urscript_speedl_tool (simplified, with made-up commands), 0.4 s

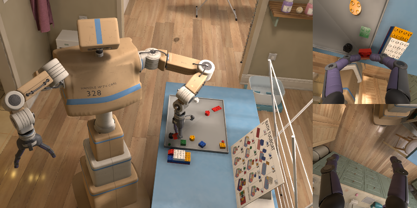R -450 1064 838, 0 100 0, 92 0 40, 126, tips 0 -74 146, 0 74 147. L 180 1335 1265, 0 100 1, 24 1 -97, 19, tips 0 19 130, 0 -17 131. Base. Camera 1431, 3 66 75, 100 -5 0

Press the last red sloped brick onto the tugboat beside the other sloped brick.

right: speedl(in_tool([0.000, -0.002, 0.000, 0.00, 0.00, 0.00]), a=5)
right: rq_move(0)
right: set_thumb([0.000, 0.000, 0.000])
right: set_index([0.000, 0.000, 0.000])
left: speedl(in_tool([-0.098, 0.191, 0.023, -0.01, 0.00, 0.58]), a=5)
left: rq_move(246)
left: set_thumb([0.000, 0.000, 0.000])
left: set_index([0.000, 0.000, 0.000])
set_base([0.000, 0.000, 0.000])
